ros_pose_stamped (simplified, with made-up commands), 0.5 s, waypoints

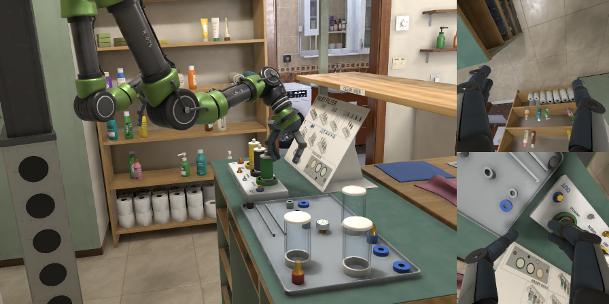R 570 -138 999, -2 2 -100, -48 88 3, 47, tips 0 -33 145, 12 32 147, -12 32 146. L 345 461 1051, 17 10 -98, -78 62 -7, 126, tips 0 75 145, 12 -74 147, -12 -74 147. Base. Camera -96 -1131 1345, 42 87 -26, 90 -44 -5
right_pose: {position: {x: 0.5695, y: -0.1384, z: 0.9994}, orientation: {x: 0.246, y: -0.969, z: -0.011, w: 0.007}}
right_gripper: {position: 0.0473}
right_thumb: {thumb_x: 0.0000, thumb_y: -0.0327, thumb_z: 0.1449}
right_index: {index_x: 0.0115, index_y: 0.0318, index_z: 0.1467}
right_middle: {middle_x: -0.0115, middle_y: 0.0316, middle_z: 0.1465}
left_pose: {position: {x: 0.3445, y: 0.4613, z: 1.0511}, orientation: {x: -0.437, y: 0.894, z: 0.009, w: 0.097}}
left_gripper: {position: 0.1261}
left_thumb: {thumb_x: 0.0000, thumb_y: 0.0752, thumb_z: 0.1454}
left_index: {index_x: 0.0115, index_y: -0.0741, index_z: 0.1465}
left_middle: {middle_x: -0.0115, middle_y: -0.0741, middle_z: 0.1465}
base: {forward: 0.0000, left: 0.0000, turn_left: 0.000}

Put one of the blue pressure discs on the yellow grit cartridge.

right_pose: {position: {x: 0.5788, y: -0.2134, z: 0.9136}, orientation: {x: 0.109, y: -0.994, z: -0.001, w: 0.000}}
right_gripper: {position: 0.0472}
right_thumb: {thumb_x: 0.0000, thumb_y: -0.0327, thumb_z: 0.1459}
right_middle: {middle_x: -0.0115, middle_y: 0.0319, middle_z: 0.1465}
left_pose: {position: {x: 0.3444, y: 0.4614, z: 1.0511}, orientation: {x: -0.437, y: 0.894, z: 0.009, w: 0.097}}
